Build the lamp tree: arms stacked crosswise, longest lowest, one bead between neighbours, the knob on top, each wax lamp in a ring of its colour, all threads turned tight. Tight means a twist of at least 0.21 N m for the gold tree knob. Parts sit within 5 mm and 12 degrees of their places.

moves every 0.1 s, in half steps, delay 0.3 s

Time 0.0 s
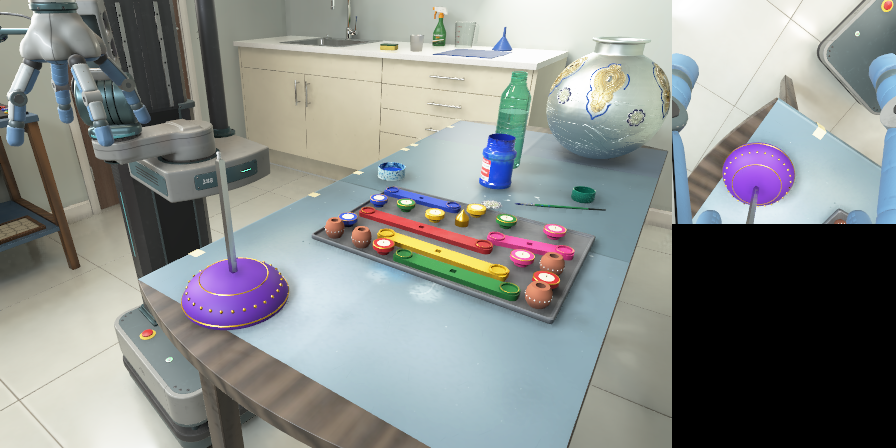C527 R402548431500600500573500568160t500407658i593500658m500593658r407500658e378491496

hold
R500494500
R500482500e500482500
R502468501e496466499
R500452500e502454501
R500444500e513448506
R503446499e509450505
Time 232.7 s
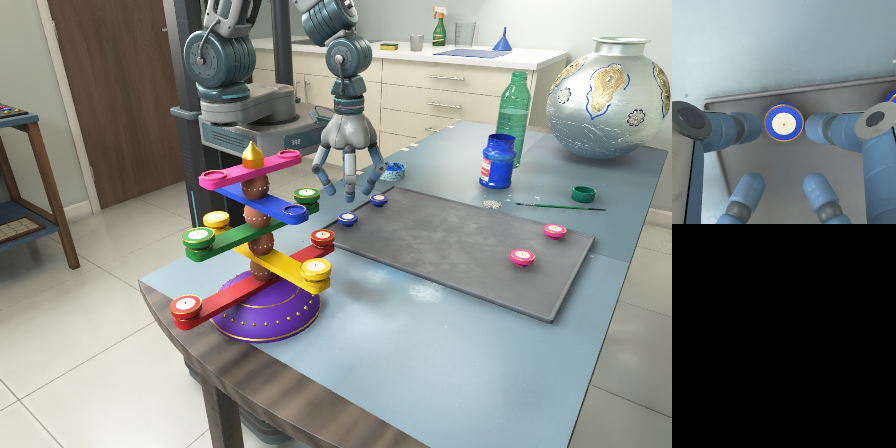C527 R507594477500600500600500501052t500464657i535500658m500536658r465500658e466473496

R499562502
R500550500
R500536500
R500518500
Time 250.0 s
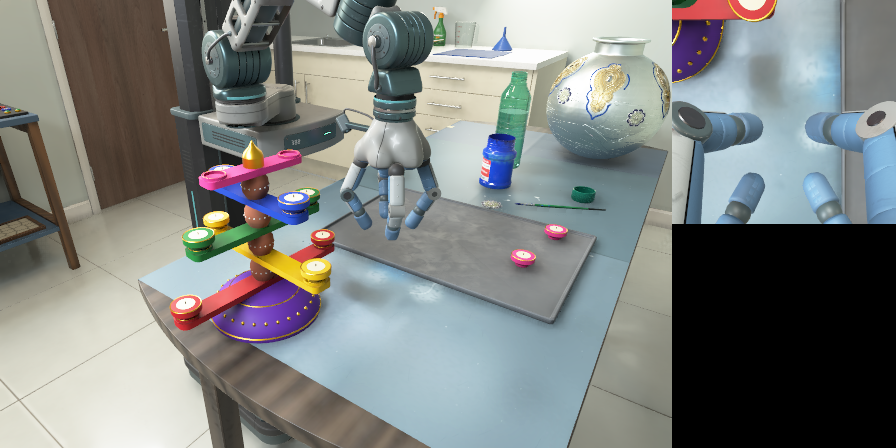C527 R521582414500600500600500503051t500465657i535500657m500535658r464500658e480489467

B540500499
B538500499
B527500500
B512500500
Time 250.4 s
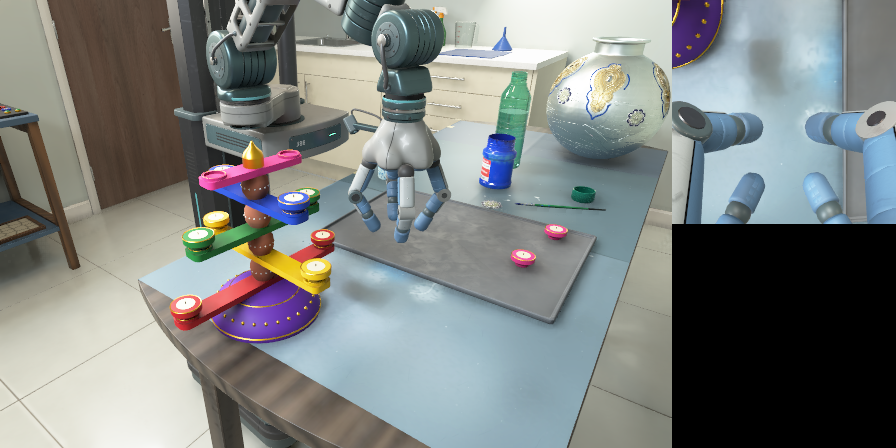C527 R524581411500600499600500503051t500465657i535500657m500535658r464500658e485489462

hold
hold
hold
hold
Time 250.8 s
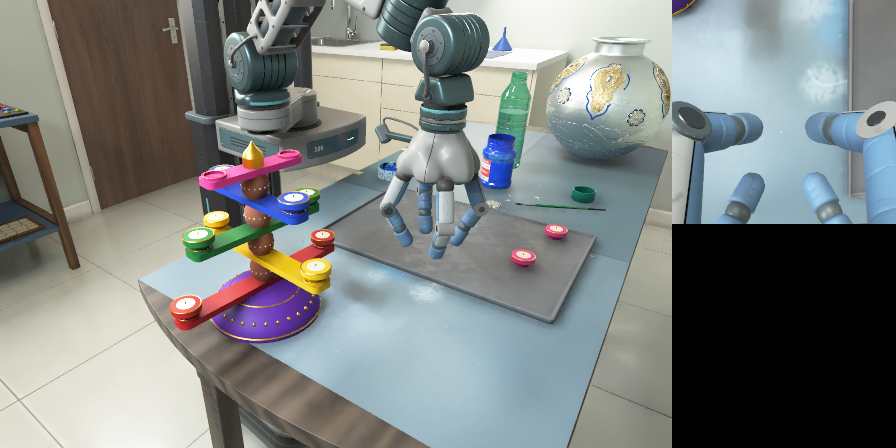C527 R535582400500600500600500502051t500465657i535500657m500535658r464500658e494489453

hold
R503500503
R525506517
R555512535
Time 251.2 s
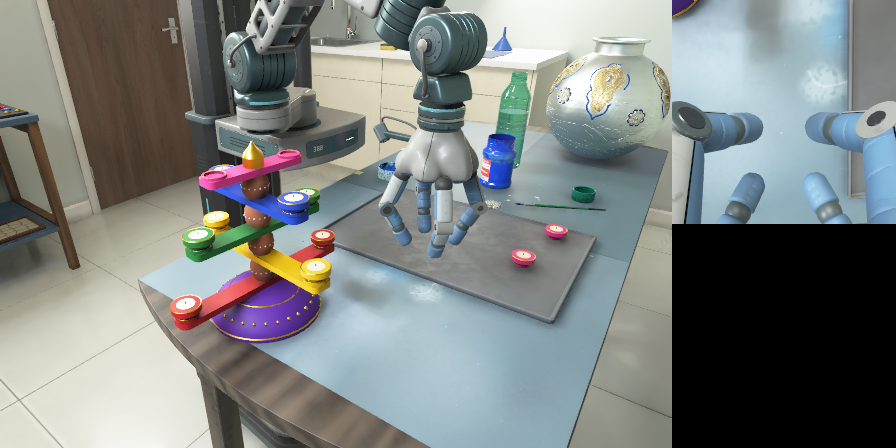C527 R534582401500600500600500502051t500465657i535500657m500535658r464500658e494489453

R580516552500502500500
R595514563500504500500
R602512568500504500500
R604512568500504500500
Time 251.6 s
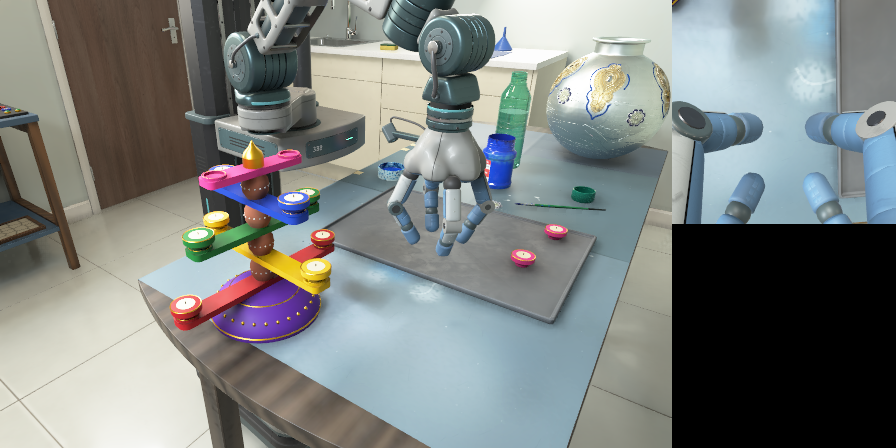C527 R540583404500600500600500503051t500465657i535500657m500535658r464500658e497489455

R604514568500504500500
R602518568500504500500e566526525
R599528564501504498500
R588540560
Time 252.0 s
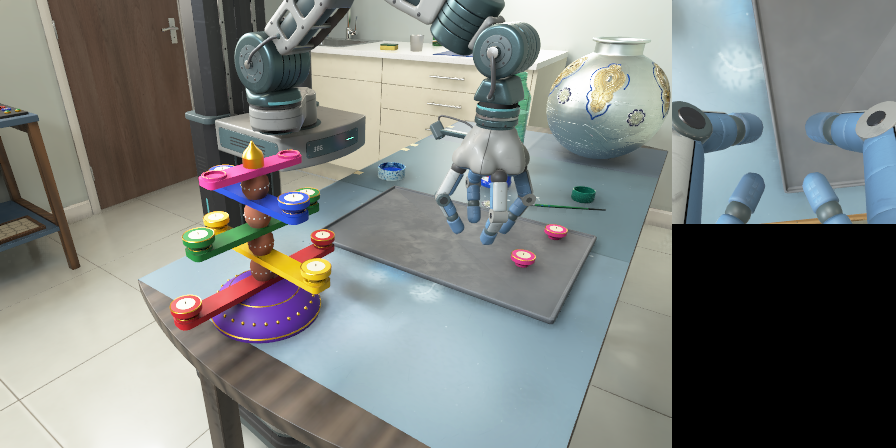C527 R561586418500600500600500500051t500465657i535500657m500535658r464500658e510490460

R563550541500502500500
R536548523
R512530507
R502510501
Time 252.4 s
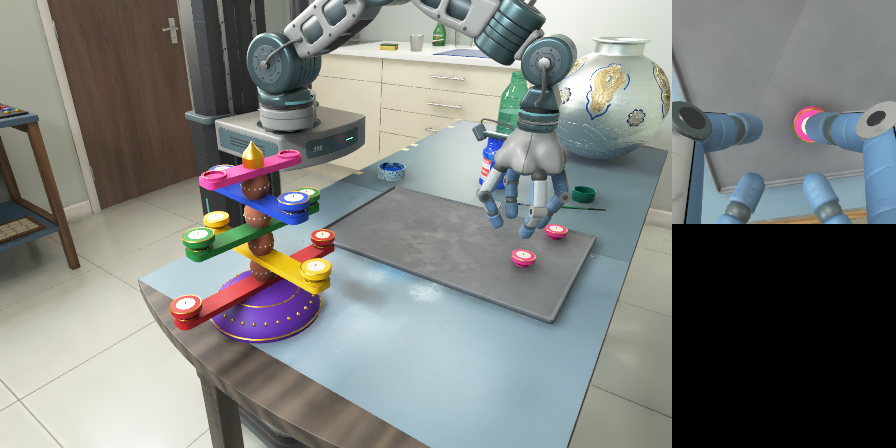C527 R581592432500600500600500497051t500465657i535500657m500535658r464500658e525496464

hold
hold
R500528500501500498500
R500556500
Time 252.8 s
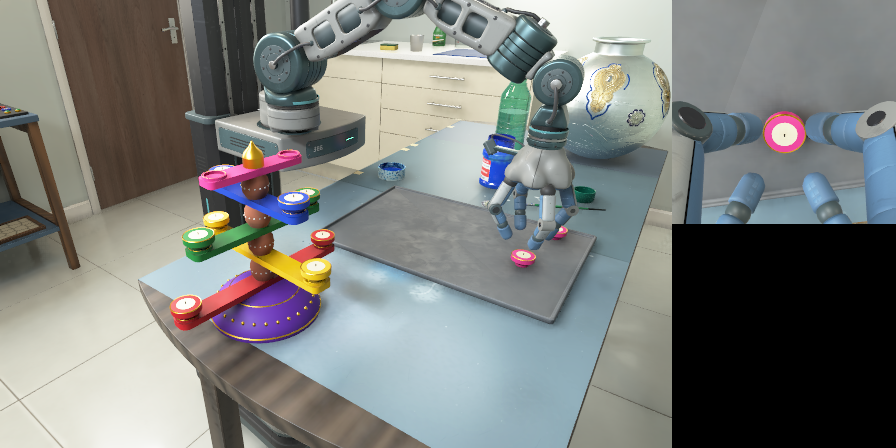C527 R586598435499600500600501496051t500465657i535500657m500535658r464500658e530500465

R501560498
R500544500
R499522502
R498508499
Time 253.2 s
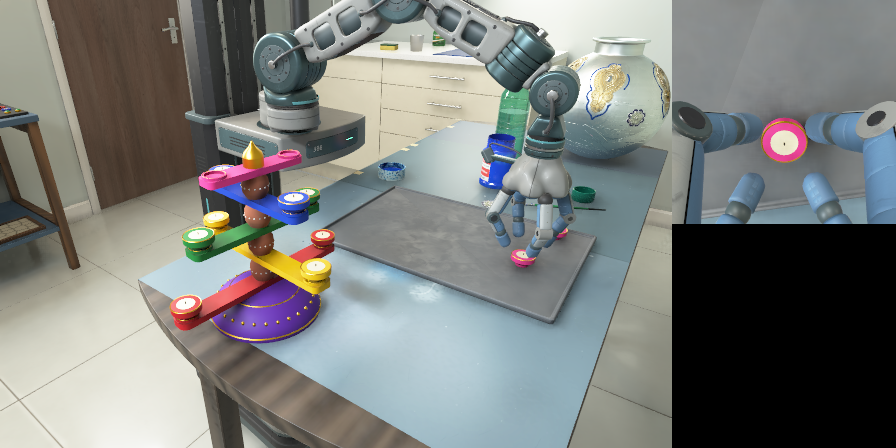C527 R586604435500600500600500496052t500465657i535500657m500535658r464500658e531503464

hold
Rt500504500i495500500m500495500r505500500
hold
Rt500504500m500495500r505500500
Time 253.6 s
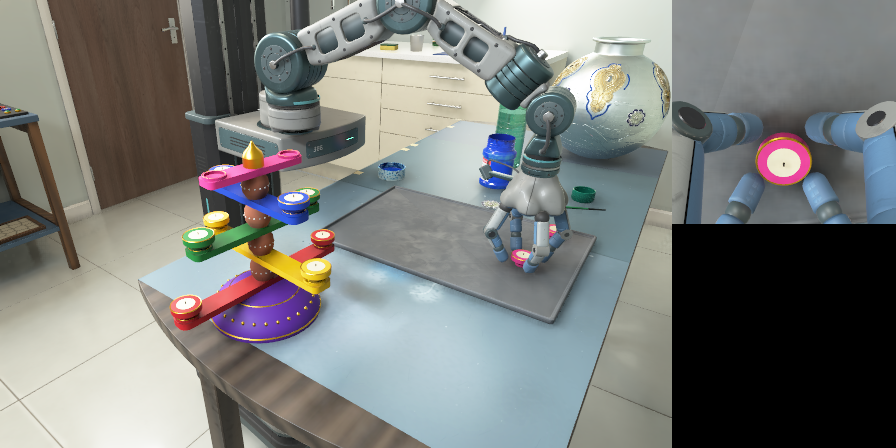C527 R586610435500600500600500496052t500465657i535500657m500535658r464500658e532506463

Rt500504500i495500500m500495500r505500500
Rt500504500i495500500m500495500r505500500
Rt500504500i495500500m500494500r505500500
Rt500501500i498500499m500497499r502500499
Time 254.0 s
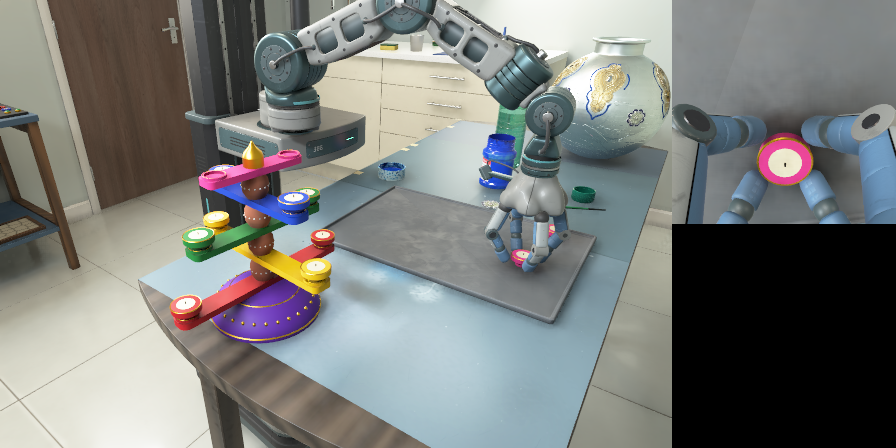C527 R586610435500600500600500496043t500469657i531500657m500531658r468500658e532506463

Rt500503498i494500497m500493497r507500497
Rt500506497i489500495m500489495r512500495
Rt500508497i488500495m500487494r513500495
hold
Rm500488495
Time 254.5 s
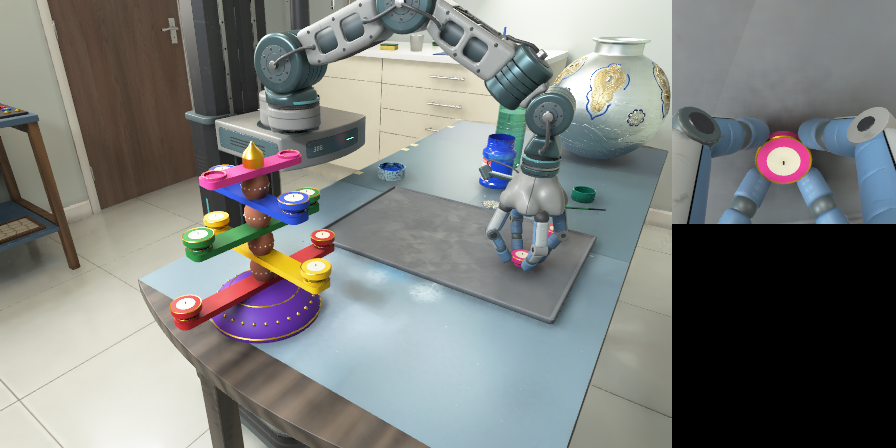C527 R586610435500600500600500496037t500471657i528500657m500528658r472500658e532506463

hold
hold
R498468499
R492436499
R464414494
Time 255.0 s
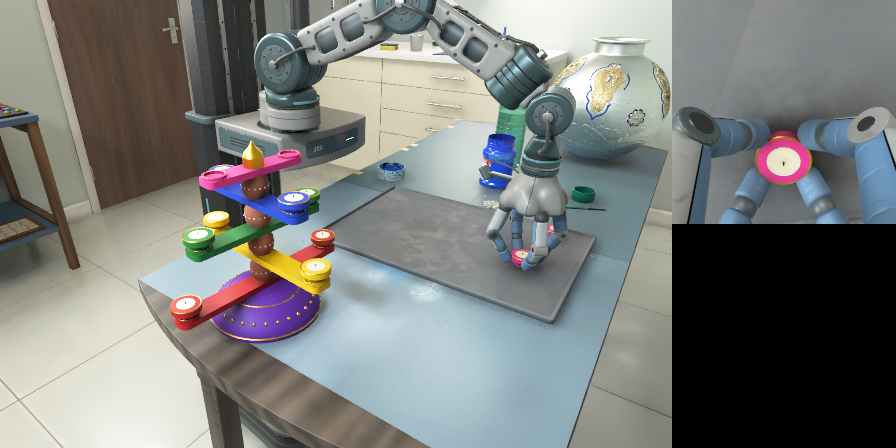C527 R586610435500600500600500496036t500472657i528500657m500527657r472500657e532506463

R435410491
R414412484e412440505
R405418485e406444507
R399424482
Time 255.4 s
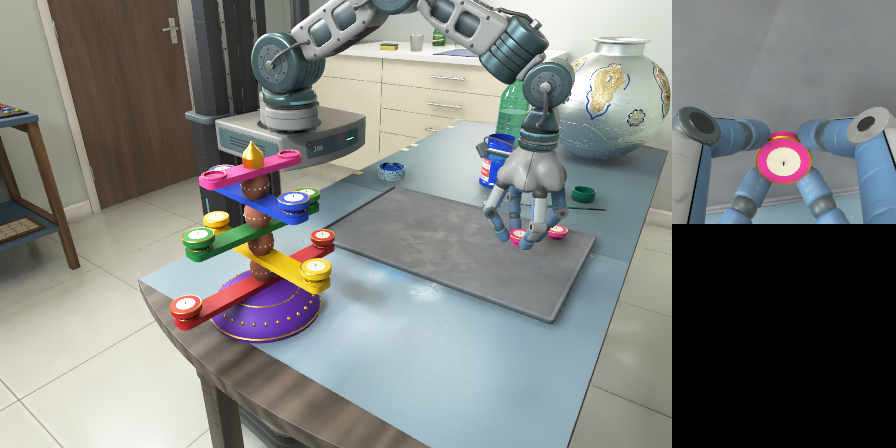C527 R581597434501600500600499496036t500472657i528500657m500527657r472500657e527499465

R399426482
R397430482502498501500
R395430481
R395432481
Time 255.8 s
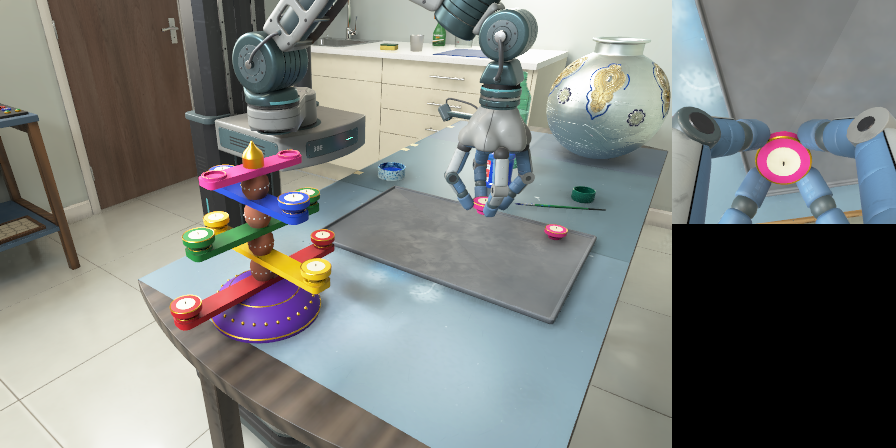C527 R561580430501600500600499496036t500472657i528500657m500527657r472500657e508486466

R395434481
R393434482
R393436482
R393436482499498502500
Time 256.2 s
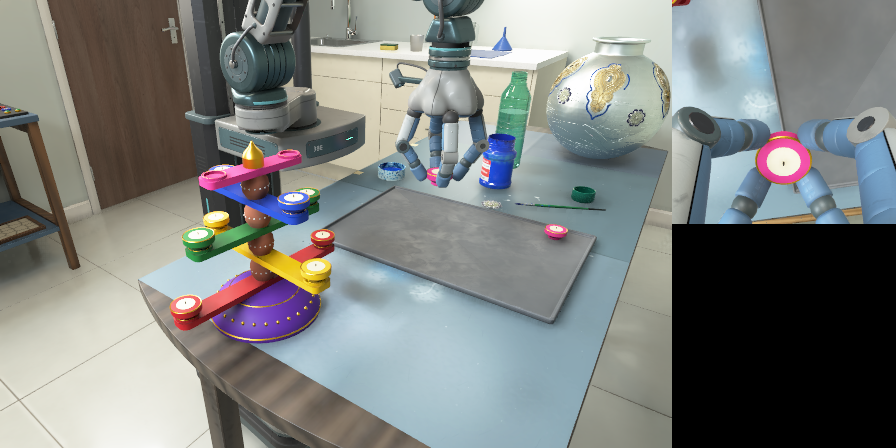C527 R539565426501600500600499497036t500472657i528500657m500527657r472500657e489476470

R392438479
R390440479
R390444479
R389450481
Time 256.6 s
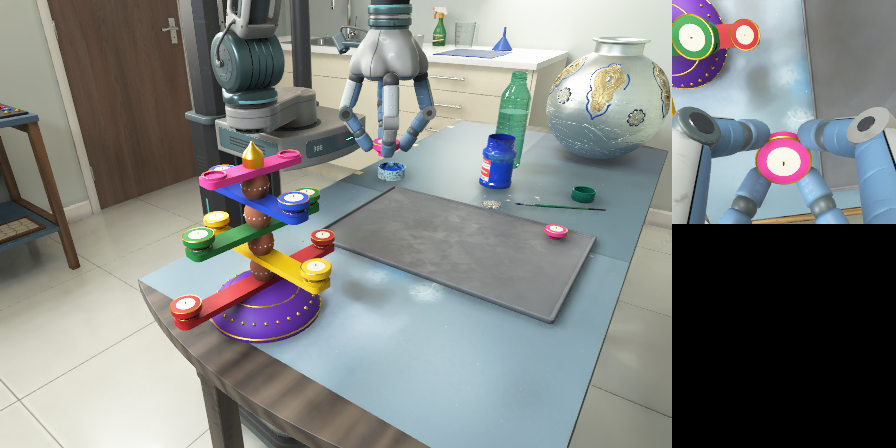C527 R517551423501600499600499498036t500472657i528500657m500527657r472500657e473471476

R393460482
R414484484
R442508489501498503500
R473514493
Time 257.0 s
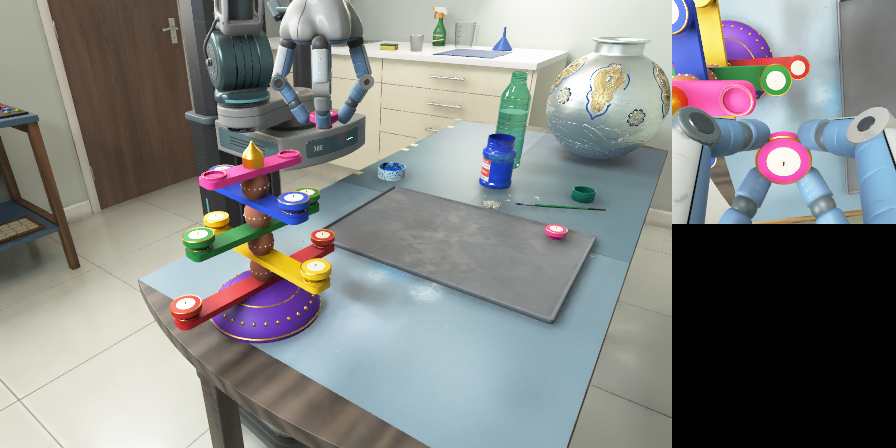C527 R496541419501600500600499498036t500472657i528500657m500527657r472500657e460468482

hold
hold
hold
hold
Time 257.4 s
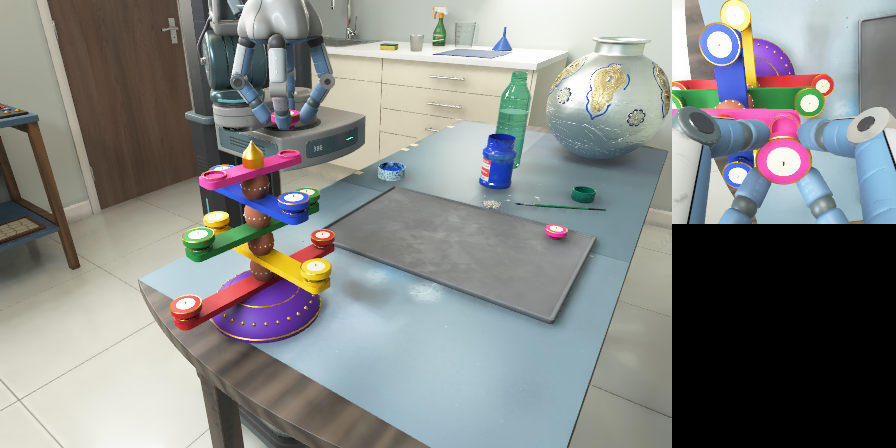C527 R482540416500600500600500499036t500472657i528500657m500527657r472500657e456468483

R501528503
R501552503e492508493
R500552500e493508491
R497538501e498504495
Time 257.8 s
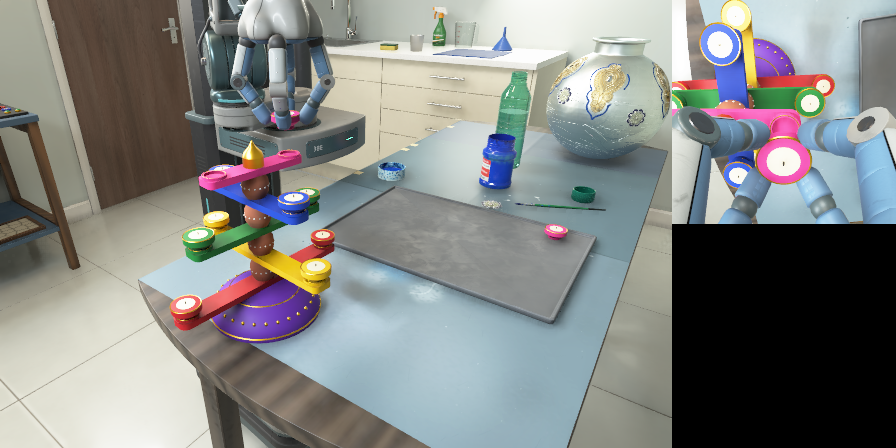C527 R483541416500600500600500499036t500472657i528500657m500527657r472500657e456468483

R500520500
hold
R500502500
hold
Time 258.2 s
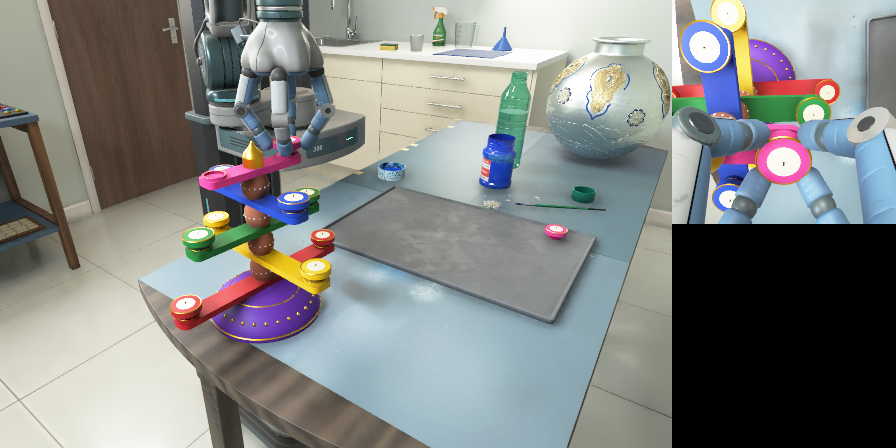C527 R483551417500600500600500499036t500472657i528500657m500527657r472500657e455469481

hold
Rt500503499i495500498m500494498r506500498
Rt500501500i501500500m500501500r501500500
Rt500498500i502500500m500502500r498500500
Rt500496500i504500500m500504500r496500500
Rt500493500i506500500m500507500r493500500
Rt500494500
Rt500497500m500504500
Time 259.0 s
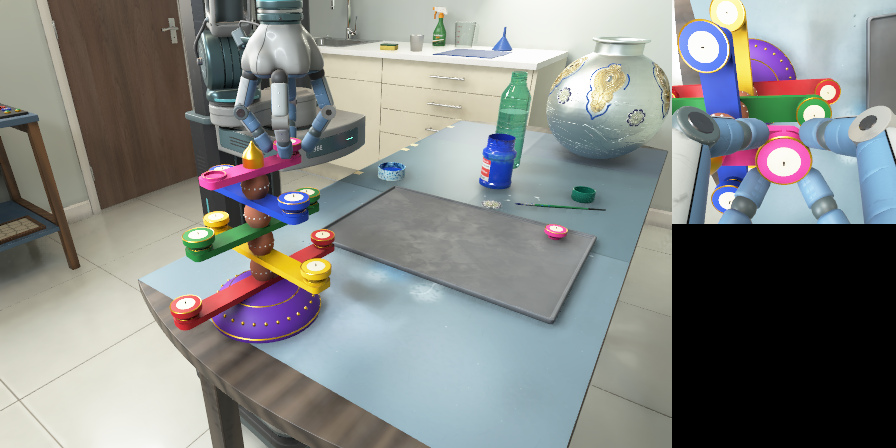C527 R483551417500600500600500499040t500470657i530500657m500529658r471500658e455469481

hold
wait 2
R507470503
R524444510
R566456525500502500500
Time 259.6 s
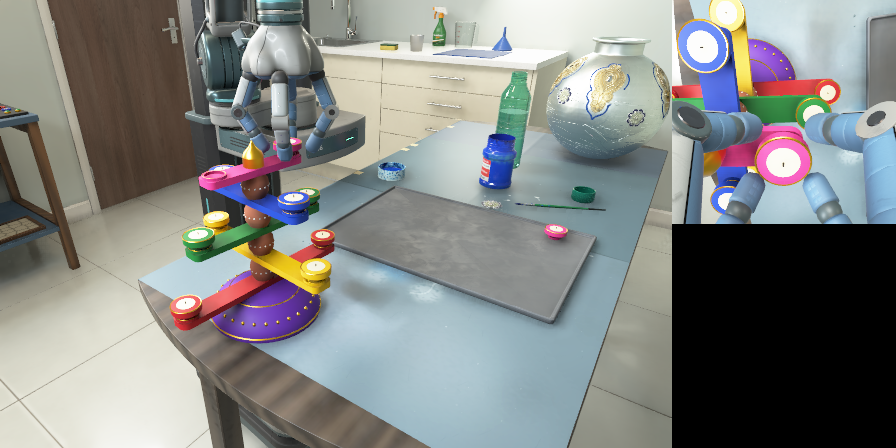C527 R483551417500600500600500499052t500464657i535500657m500536658r464500658e455469481

R604488536
R625514543
R626524545
R623530544
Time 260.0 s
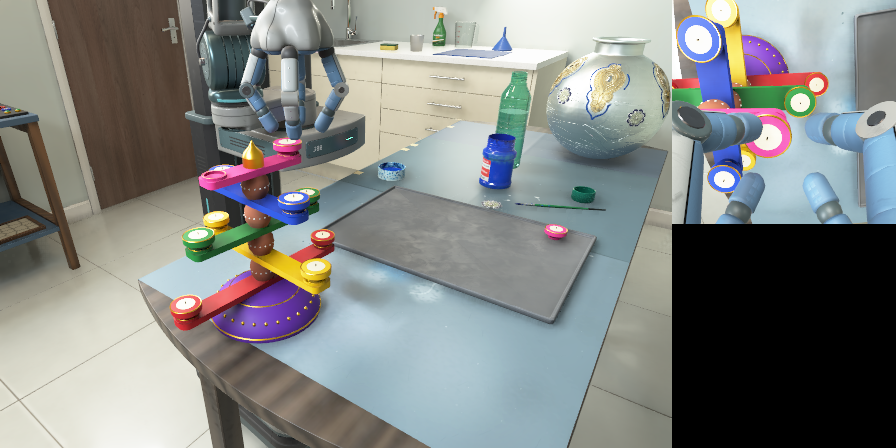C527 R489543419500600500600500498052t500465657i535500657m500536658r464500658e457468483

R623534544
R623538542
R621540541
R619542542
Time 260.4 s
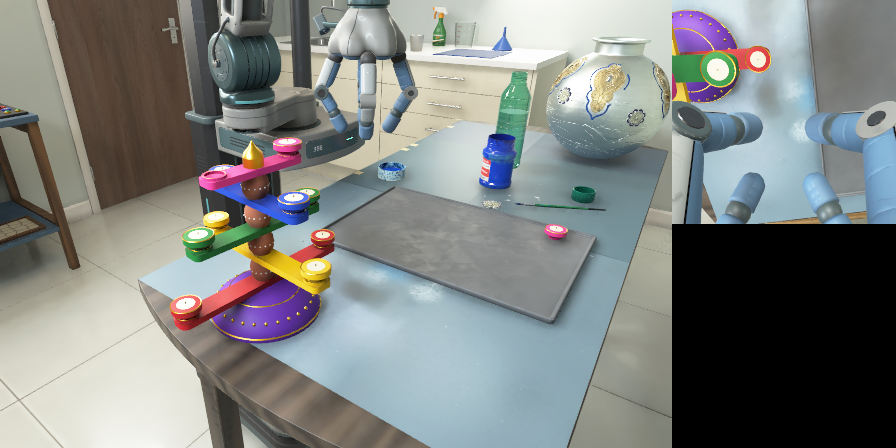C527 R515548428500600500600500498052t500465657i535500657m500536658r464500658e468469481

R620544540501502498500e582524484
R620546540e586530485
R618548540
R618550540
